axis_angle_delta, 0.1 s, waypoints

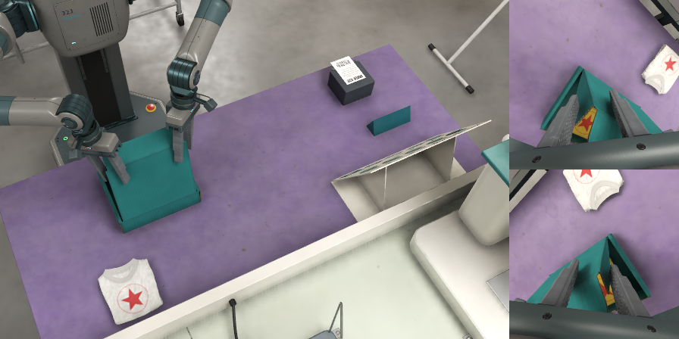R 727 -125 235, 21 17 -96, -67 -70 -27, 52. L 728 77 234, 21 -17 -96, 66 -70 27, 54. Base. Camera 1698 -226 1669, -48 27 -84, 45 89 2

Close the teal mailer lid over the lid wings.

right position: -1.6 0.0 -0.6; rotation: 0.10 -1.00 0.00 4.1; gripper: 5.2
left position: -1.6 0.0 -0.5; rotation: -0.49 0.87 0.05 0.4; gripper: 5.4
base: 0.0 -0.1 0.0
